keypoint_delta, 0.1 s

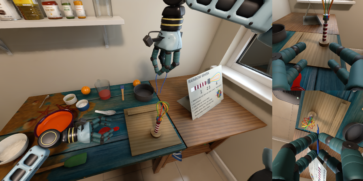R 101 189 346, 0 100 0, -52 0 86, 0, tips 19 -6 131, 19 9 131, -19 8 132, -19 -7 131. L -128 453 257, 90 26 36, 37 0 -93, 40, tips 18 28 131, 19 -28 131, -19 -28 131, -19 28 131. Base. Camera 1389, 0 65 76, 100 0 0

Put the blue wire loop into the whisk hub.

R509499483t500504498i500494497m500494498r500507497 L500500500502500496498500504t500500500i500500500m500500500r500500500 B500500500
